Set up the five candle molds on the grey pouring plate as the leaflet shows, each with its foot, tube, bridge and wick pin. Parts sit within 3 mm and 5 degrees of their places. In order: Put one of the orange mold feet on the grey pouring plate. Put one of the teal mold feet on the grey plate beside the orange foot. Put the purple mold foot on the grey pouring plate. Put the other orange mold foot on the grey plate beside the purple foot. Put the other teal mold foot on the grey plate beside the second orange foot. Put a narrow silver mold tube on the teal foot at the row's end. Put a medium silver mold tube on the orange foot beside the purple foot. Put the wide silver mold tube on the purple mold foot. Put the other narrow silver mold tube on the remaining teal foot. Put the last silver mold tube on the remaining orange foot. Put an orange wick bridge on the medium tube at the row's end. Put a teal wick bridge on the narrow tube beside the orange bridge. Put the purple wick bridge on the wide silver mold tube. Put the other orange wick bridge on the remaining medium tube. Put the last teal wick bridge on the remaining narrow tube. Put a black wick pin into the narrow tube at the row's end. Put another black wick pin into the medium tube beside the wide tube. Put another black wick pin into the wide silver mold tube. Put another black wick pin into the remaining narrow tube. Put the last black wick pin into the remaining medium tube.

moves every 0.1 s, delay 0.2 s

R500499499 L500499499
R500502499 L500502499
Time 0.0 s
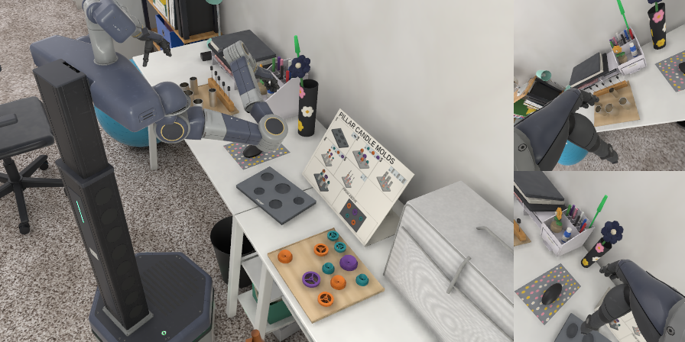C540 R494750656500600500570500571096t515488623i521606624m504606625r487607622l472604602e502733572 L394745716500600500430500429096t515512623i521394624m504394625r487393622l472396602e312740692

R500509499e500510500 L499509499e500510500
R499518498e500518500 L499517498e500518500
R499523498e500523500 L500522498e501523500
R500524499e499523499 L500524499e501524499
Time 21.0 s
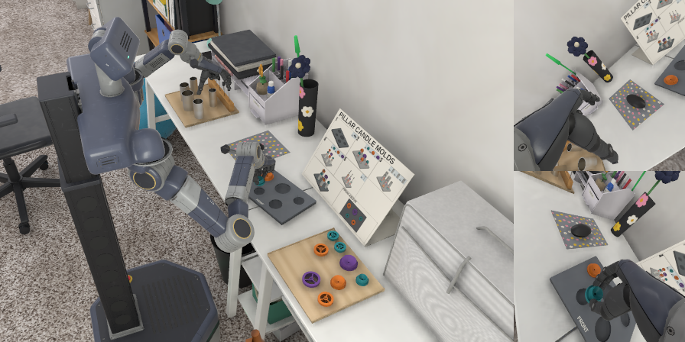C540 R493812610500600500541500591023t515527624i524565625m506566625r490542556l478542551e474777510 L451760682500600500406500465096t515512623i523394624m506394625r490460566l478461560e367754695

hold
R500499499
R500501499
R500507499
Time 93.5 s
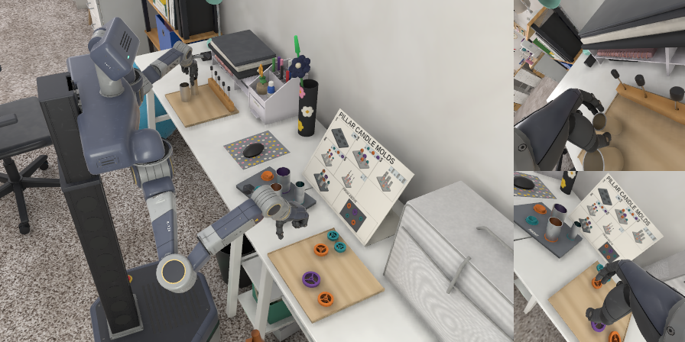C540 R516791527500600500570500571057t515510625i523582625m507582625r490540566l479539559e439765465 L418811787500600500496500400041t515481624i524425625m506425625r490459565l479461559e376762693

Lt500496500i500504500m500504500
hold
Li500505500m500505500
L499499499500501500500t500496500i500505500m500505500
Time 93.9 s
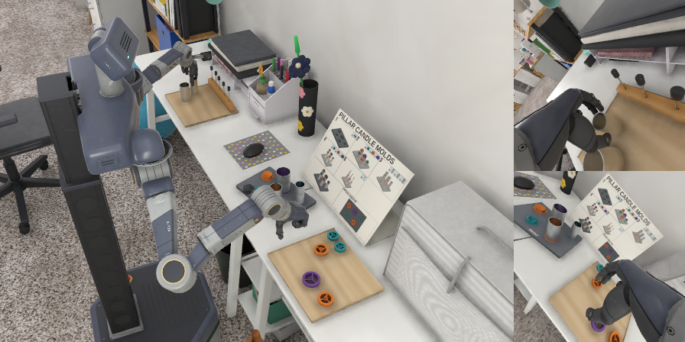C540 R516791527500600500570500571057t515510625i523582625m507582625r490540566l479539559e439765465 L418811787500600500497500400040t515481624i524426625m506425625r490459566l478461560e376762693

Li500505500m500505500
Lt500497500i500505500m500505500
L500499499500501500500t500502500i500499500m500505500
Lt500495499i500502499m500502499r500500499l501500499
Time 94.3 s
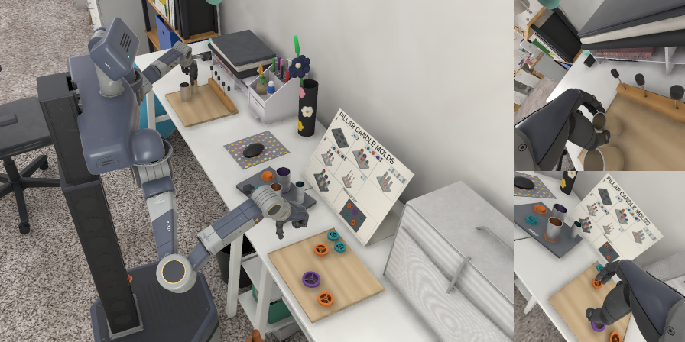C540 R516791527500600500570500571057t515510625i523582625m507582625r490540566l479539559e439765465 L418811787500600500496500400032t515478624i524431626m506431625r490459566l478461560e376762693

Lt501487497i499505498m500503498r500500497l501500497
Lt501486497
L499497499500501500500t500488498i499505499m500504499r500500497l501500497
L499489499500503500500i499506499r500500497l501499497
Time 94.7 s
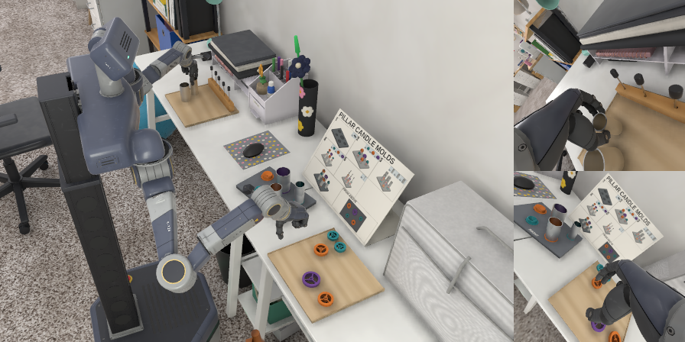C540 R516791527500600500570500571057t515510625i523582625m507582625r490540566l479539559e439765465 L418811787500600500495500400030t516476624i524432625m506432625r490459564l479461558e376762693

L499478500501504500500i499507499m500506498e494491503
L500465499500507500500t501489498r500500497l500500498e492486505
L500456497500511500500l500500498e491485505
L504455487500514500500t501488497r500499497l500500498e487490502
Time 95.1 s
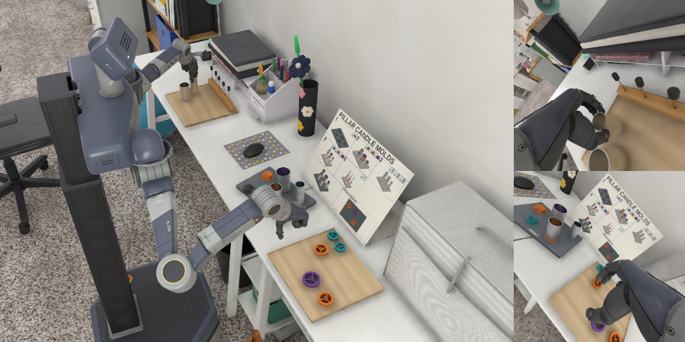C540 R516791527500600500570500571057t515510625i523582625m507582625r490540566l479539559e439765465 L418805787500600500490500401029t515476624i524432625m506432625r490460561l479460555e373758694

L510461475500515500500t501487497l500499498
L515477463500515500500t502485497i499508498m500506498r500499498
L518492455499514500500t502484496m500507498r500499498l500499499
L520500451499513500500l500499499e487518488
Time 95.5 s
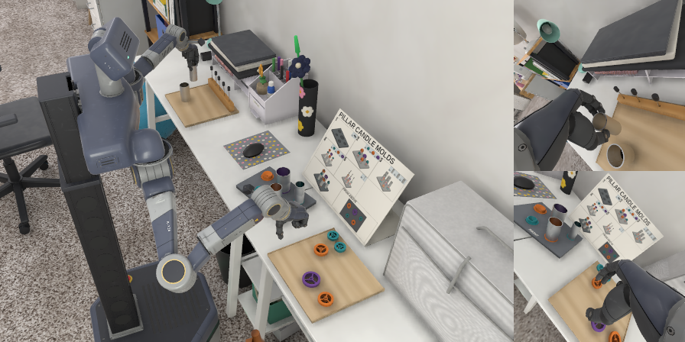C540 R516791527500600500570500571057t515510625i523582625m507582625r490540566l479539559e439765465 L421787779499600501469500405029t515476624i524432625m506432625r490459558l479460552e366758693

L520502451499513499500i499509498r499499499e488517488
L520502450499513499500r499499499l500499499e492516488
L521502450499513500500e495515489
L521503451499513500500e497514490
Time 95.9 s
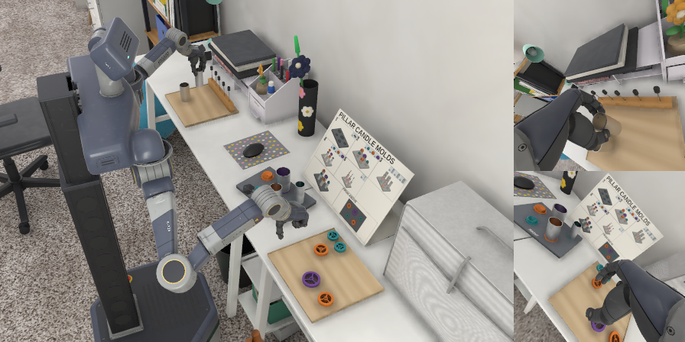C540 R516791527500600500570500571057t515510625i523582625m507582625r490540566l479539559e440765465 L430787758500600500450500413029t515476624i524432625m506432625r490458556l478459551e361765688

L520503451499513500500e498513491
L520502452500512500500e500511492
L519502455499511500500e502509494
L511501472499507500500
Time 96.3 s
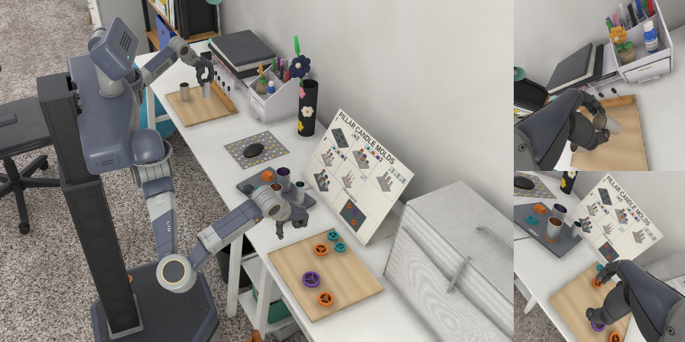C540 R516791527500600500570500571057t515510625i523582625m507582625r490540566l479539559e439765465 L439788737500600500434500425029t515476624i524432625m506432625r490457556l478458551e360771683

L503500490
hold
hold
hold
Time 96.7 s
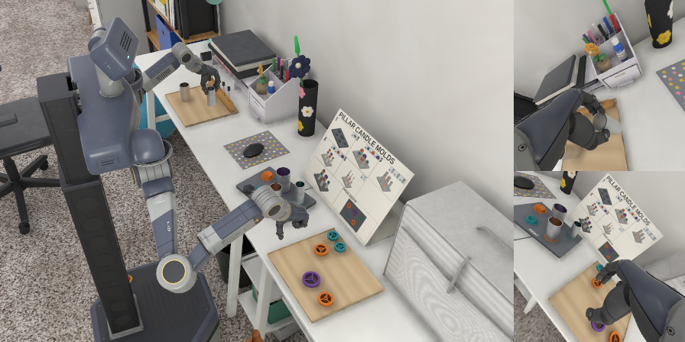C540 R516791527500600501570500571057t515510625i523582625m507582625r490540566l479539559e439765465 L443788727499600500428500431029t515476624i524432625m506432625r490457556l478458551e360773682

hold
L500499501
hold
L499499500
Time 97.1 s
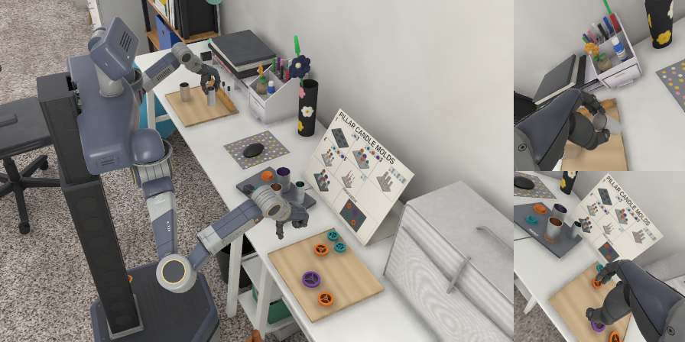C540 R516791527500600501570499571057t515510625i523582625m507582625r490540566l479539559e439765465 L443788727499600500428499431029t515476624i524432625m506432625r490457556l478458551e360773682

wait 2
L508500479500506500500
L517501458500512500500
L520501450500513500500e506507497
L520501451500512500500e507505499
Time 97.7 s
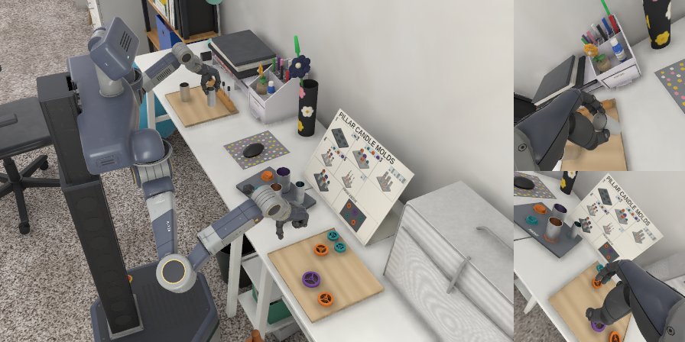C540 R516791527500600500570500571057t515510625i523582625m507582625r490540566l479539559e439765465 L446789721500600500424500435029t515476624i524432625m506432625r490457556l478458551e362775681

L520502452500512500500e509505499
L520502452499513500500e512505500
L519502452499513500500e514504501
L519501452500513500500e516503502
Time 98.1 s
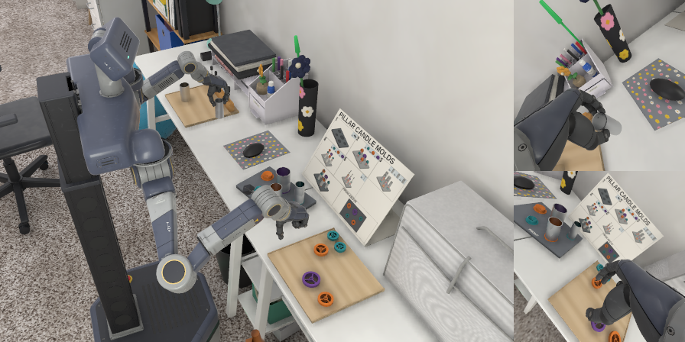C540 R516791527500600501570499571057t515510625i523582625m507582625r490540566l479539559e439765465 L454789702499600501414500449029t515476624i524432625m506432625r490457556l478458551e364776681

L520501452500513499500e519502503
L520502452499512499500e522501503
L520502452499512500500e525500504
L519501452500513500500e528498503
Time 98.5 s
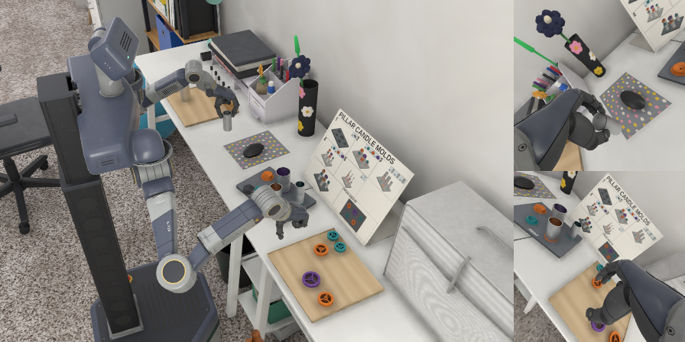C540 R516791527500600501570499571057t515510625i523582625m507582625r490540566l479539559e439766465 L465790678500600500405500470029t515476624i524432625m506432625r490457556l478458551e374778682

L519501453500513500500e530498502
L520501453500513500500e532498501
L520502452500513499500e534497500
L519502452499512499500e535496498
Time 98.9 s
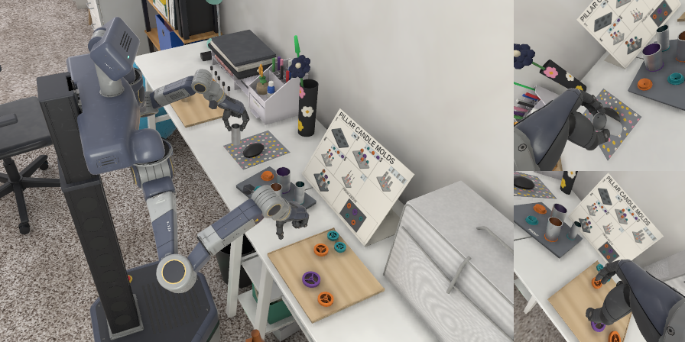C540 R516791527500600501570500571057t515510625i523582625m507582625r490540566l479539559e439765465 L474791656499600500401499489029t516476624i524432625m506432625r490457556l478458551e388777683

L519501453499512500500e537495496
L520501453500513500500e538494493
L520501452500513499500e538494490
L519502453499512499500e536494488
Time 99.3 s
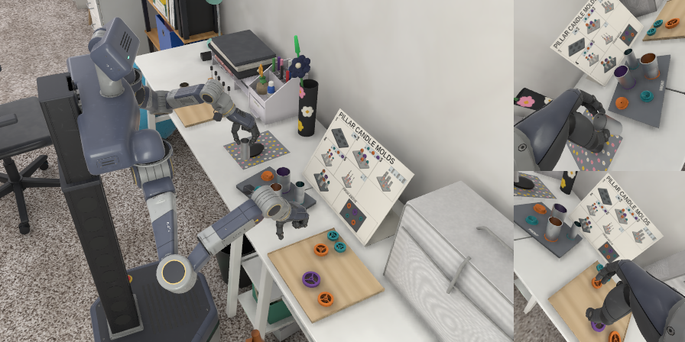C540 R516791527500600501570499571057t515510625i523582625m507582625r490540566l479539559e439765465 L482792638499600500400499506029t516476624i524432625m506432625r490457556l478458551e400775682

L517504456499512500500e533494486
L515506462500512500500e527495486
L510510476500509499500
L503513490499506499500
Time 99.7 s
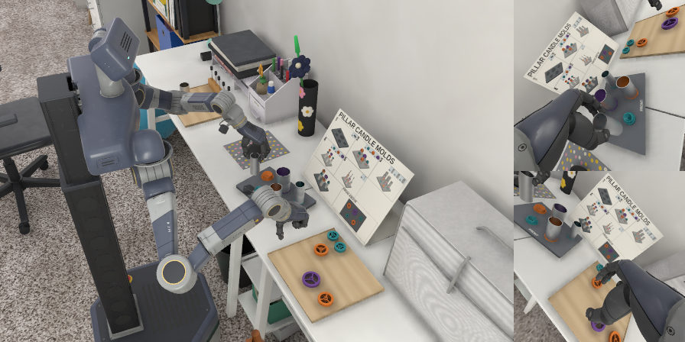C540 R516791527500600501570499571057t515510625i523582625m507582625r490540566l479539559e439765465 L492794615499600500404499527029t516476624i524432625m506432625r490457556l478458551e419771675

L499509498499503499500
hold
hold
hold
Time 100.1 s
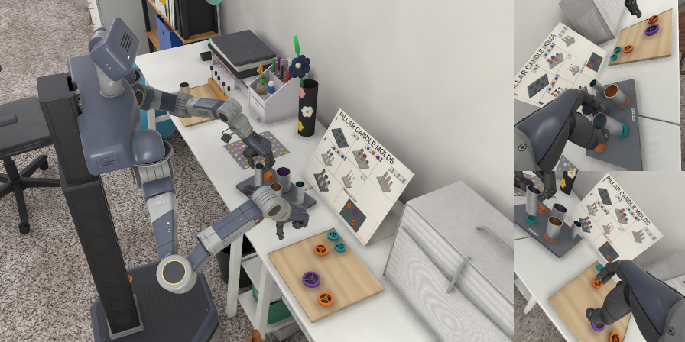C540 R516791527500600501570499571057t515510625i523582625m507582625r490540566l479539559e439765465 L494798610500600500406500535029t516476624i524432625m506432625r490457556l478458551e419773674

L500506500
L500512500
L499514500
L498513500
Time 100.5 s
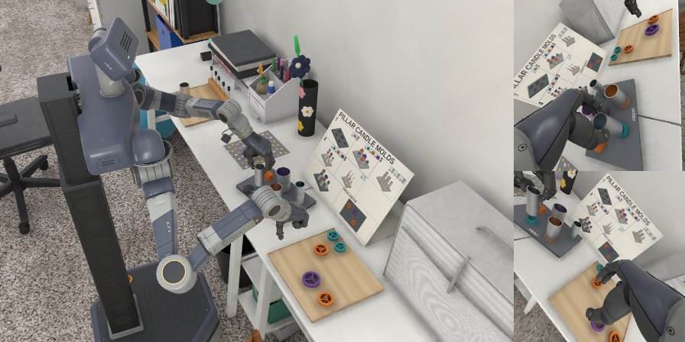C540 R516791527500600501570499571057t515510625i523582625m507582625r490540566l479539559e439765465 L494800610500600500406500535029t516476624i524432625m506432625r490457556l478458551e418774673

L499511500
L499509500
L499508501
L499506501
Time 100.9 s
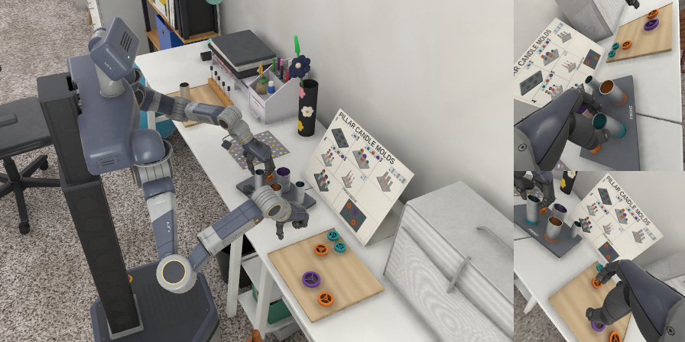C540 R516791527500600501570499571057t515510625i523582625m507582625r490540566l479539559e439765465 L494806610500600500406500535029t516476624i524432625m506432625r490457556l478458551e416777672

L499503500
L499501500501500500500
hold
hold
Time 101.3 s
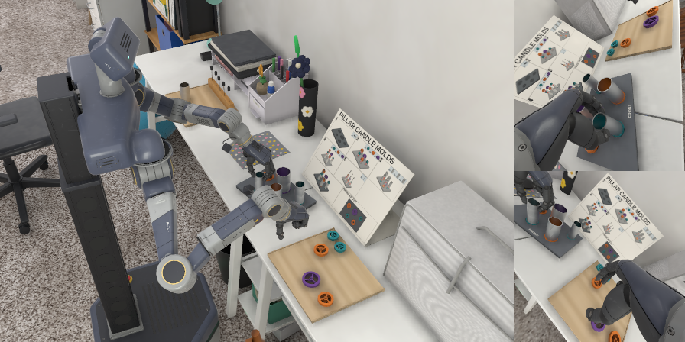C540 R516791527500600501570499571057t515510625i523582625m507582625r490540566l479539559e439765465 L494808610500600500406500535029t515476624i524432625m506432625r490457556l478458551e415778672

Lt501492499i499504499m500504499
Lt500499500i500500501m500501500
Lt500501500i500498500m500498500
L499501501500499500500t500502500i500497500m500497500
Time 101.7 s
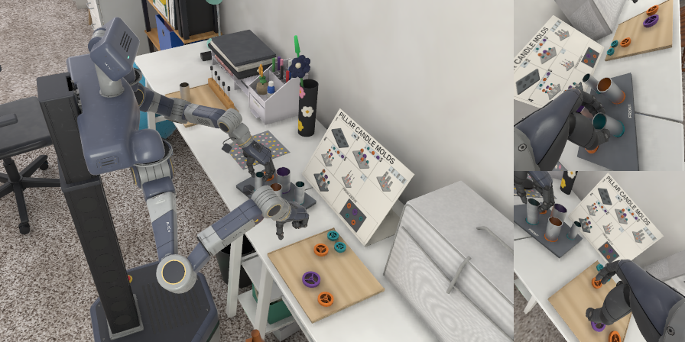C540 R516791527500600501570499571057t515510625i523582625m507582625r490540566l479539559e439765465 L494808610500600500406500535030t516477624i524432626m506432625r490457556l478458551e416778672

Lt500503500i500496500m500496500
L499498500t500508500i500491500m500492500r500501502l500501501
L498489500t500510500i500489500m500490500r501503503l501503503e505493504
L497480502500499500500t500507500r500502506l500501504
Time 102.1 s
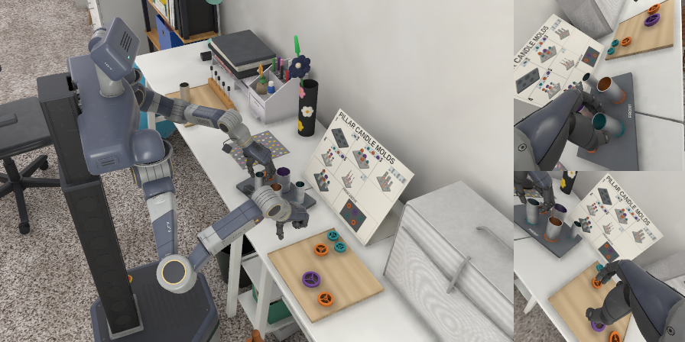C540 R516791527500600501570499571057t515510625i523582625m507582625r490540566l479539559e439765465 L494808610500600501406500534039t515481624i524427626m506427625r490458556l478458551e416778672

L493475511500497500500r500501504l501501503
L488475522500494500500r500500503l501501506
L481483534499493500500r500500502
L476493544500493500500r500500502e463504516
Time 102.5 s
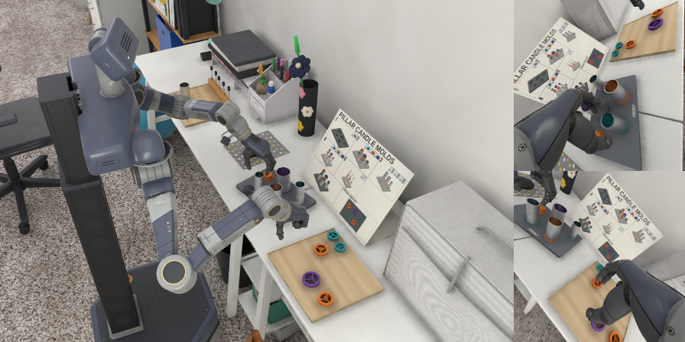C540 R516791527500600501570499571057t515510625i523582625m507582625r490540566l479539559e439765465 L492799614500600501404500529054t515488624i524418626m506419625r490460562l479461556e415775675

L474499548500492500500r500500502e457505515
L475499548500492500500r500500502e456505511
L475499547500493501500r500500502
L475498547500493501500
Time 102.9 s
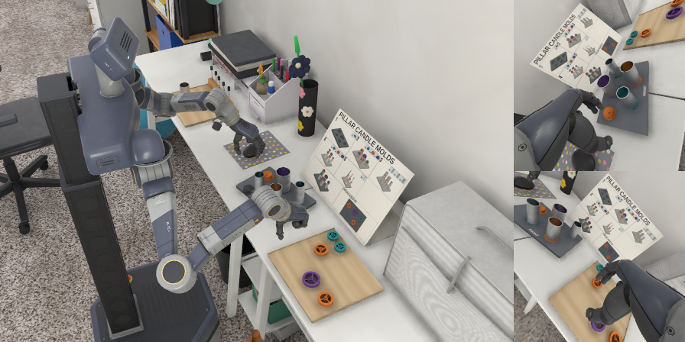C540 R516791527500600501570499571057t515510625i523582625m507582625r490540566l479539559e439766465 L482797632501600500402501519054t515488624i524418626m506419625r490460564l479461559e402776680

L474498547500493500500
L474499547501493500500e460500499
L475499547500492501500e464498499
L475498548500492501500e467498496
